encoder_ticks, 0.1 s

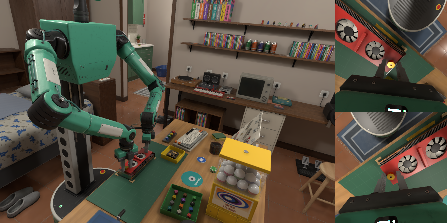R joints 66 33 -116 98 -121 57 -78, 458 -151 65, 0 1 -100, 38 92 1, 30. L joints 39 21 -79 92 42 -82 97, 458 41 67, 0 0 -100, -47 88 0, 30. Torso joints 847. Camera 963 -808 773, -38 83 -41, 89 45 8
2796,2419,731,3167,675,2697,1165,30,2494,2291,1146,3096,2530,1113,3157,30,847

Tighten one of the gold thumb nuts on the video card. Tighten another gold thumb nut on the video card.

2839,2400,672,3168,698,2661,870,30,2434,2279,1227,3099,2483,1076,3428,30,847
